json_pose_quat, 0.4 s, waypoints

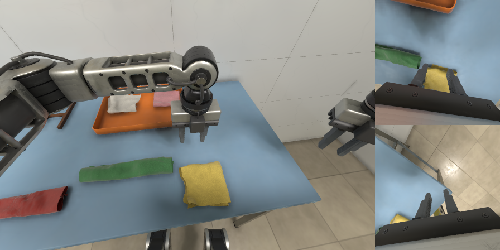R 318 -370 130, 0 0 -100, -52 -85 0, 30. L 366 -14 105, 0 4 -100, 12 -99 -4, 47. Base. Head 0 49. Camera 118 0 442, 66 0 -75, 0 -100 0
{"right": {"position": [0.318, -0.370, 0.130], "rotation": [0.002, 0.963, -0.271, 0.000], "gripper": 0.030}, "left": {"position": [0.366, -0.014, 0.105], "rotation": [0.019, -0.998, -0.059, 0.001], "gripper": 0.047}, "base": [0.000, 0.000, 0.000], "head": [0.000, 0.849]}

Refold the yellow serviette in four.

{"left": {"position": [0.283, -0.087, 0.072]}, "head": [-0.001, 0.850]}
